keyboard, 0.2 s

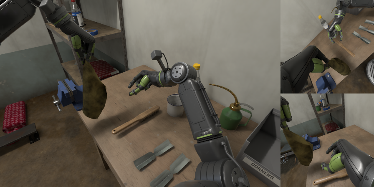R -50 338 485, -78 62 -10, -13 0 99, 21, tips 15 22 124, 15 72 125, 6 43 74, -10 40 66, -21 39 59. L -209 221 500, -13 98 -14, -89 -18 -41, 0, tips 10 -43 124, 18 -50 125, 6 -45 63, -10 -43 56, -22 -41 51. Camera 529, -2 60 80, 100 4 0

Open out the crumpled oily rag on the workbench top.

L> i5 e2 j1
